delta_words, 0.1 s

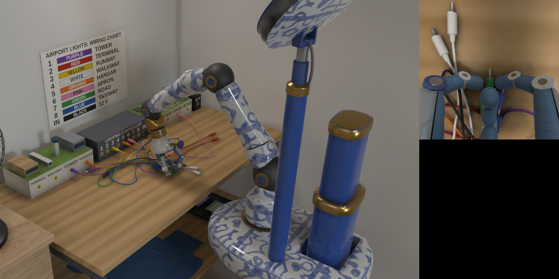R -108 961 1562, 29 95 -13, -87 20 -45, 21, tips 0 -17 133, 16 9 132, 17 -10 95. Base. Camera 960, 2 46 89, 100 -4 0

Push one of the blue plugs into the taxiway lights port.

R tipaway 0 close 1t500502502i498499501m500500500 B500500500
